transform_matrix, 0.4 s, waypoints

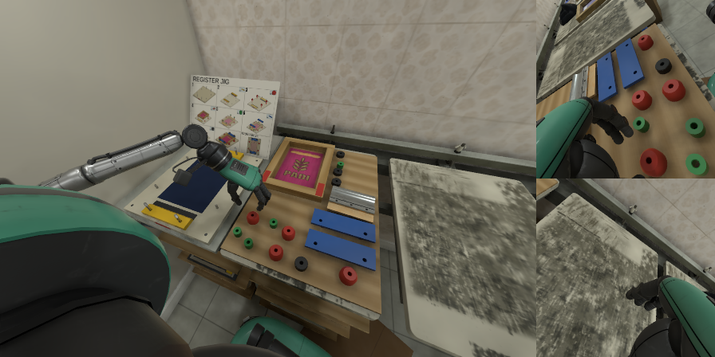R 448 -328 956, 1 -2 -100, 100 -1 1, 96, tips 15 -12 123, 21 106 124, 4 106 125, -13 107 122, -28 104 102. L 347 281 888, -1 0 -100, -31 95 1, 44, tips 15 -17 124, 23 -77 125, 6 -76 125, -10 -40 66, -21 -39 60. Base. Head 30 38. Camera 121 71 1285, 60 38 -71, 49 -87 -5
right matrix: 0.008 1.000 0.011 0.448 1.000 -0.008 -0.016 -0.328 -0.016 0.011 -1.000 0.956; gripper: 0.096; thumb: 0.015 -0.012 0.123; index: 0.021 0.106 0.124; middle: 0.004 0.106 0.125; ring: -0.013 0.107 0.122; little: -0.028 0.104 0.102
left matrix: -0.951 -0.310 -0.010 0.347 -0.310 0.951 0.003 0.281 0.009 0.006 -1.000 0.888; gripper: 0.044; thumb: 0.015 -0.017 0.124; index: 0.023 -0.077 0.125; middle: 0.006 -0.076 0.125; ring: -0.010 -0.040 0.066; little: -0.021 -0.039 0.060
base: 0.000 0.000 0.000
head: 0.522 0.663

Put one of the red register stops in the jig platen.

right matrix: 0.008 1.000 0.012 0.448 1.000 -0.007 -0.016 -0.328 -0.016 0.012 -1.000 0.956
left matrix: -0.954 -0.300 -0.010 0.347 -0.300 0.954 -0.004 0.279 0.011 -0.001 -1.000 0.830; gripper: 0.045; index: 0.023 -0.076 0.125; middle: 0.006 -0.076 0.124
